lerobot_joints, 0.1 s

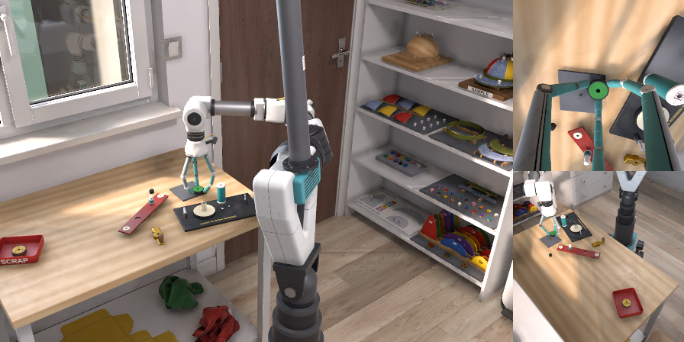R joints 73 68 -66 97 -99 92 79, 524 -366 805, 0 0 -100, -61 79 0, 39, tips 0 -26 199, 22 12 200, -23 13 200. Torso joints 257. Base. Camera -378 1152 1854, 35 -80 -49, -91 -41 1
{"j1.pos": 73.4, "j2.pos": 68.4, "j3.pos": -66.2, "j4.pos": 96.7, "j5.pos": -98.7, "j6.pos": 92.4, "j7.pos": 78.7, "grip.pos": 22, "thumb_x.pos": 0.0, "thumb_y.pos": -26.3, "thumb_z.pos": 199.4, "index_x.pos": 22.1, "index_y.pos": 12.4, "index_z.pos": 199.8, "middle_x.pos": -22.9, "middle_y.pos": 13.3, "middle_z.pos": 199.5, "t1.pos": 256.7, "forward.pos": 0.0, "left.pos": 0.0, "turn_left.pos": 0.0}

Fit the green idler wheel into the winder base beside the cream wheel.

{"j1.pos": 75.9, "j2.pos": 69.7, "j3.pos": -64.6, "j4.pos": 101.0, "j5.pos": -96.5, "j6.pos": 96.6, "j7.pos": 78.7, "grip.pos": 14, "thumb_x.pos": 0.0, "thumb_y.pos": -22.0, "thumb_z.pos": 198.4, "index_x.pos": 15.9, "index_y.pos": 8.5, "index_z.pos": 198.4, "middle_x.pos": -16.8, "middle_y.pos": 9.3, "middle_z.pos": 198.2, "t1.pos": 256.8, "forward.pos": 0.1, "left.pos": -0.2, "turn_left.pos": 0.0}
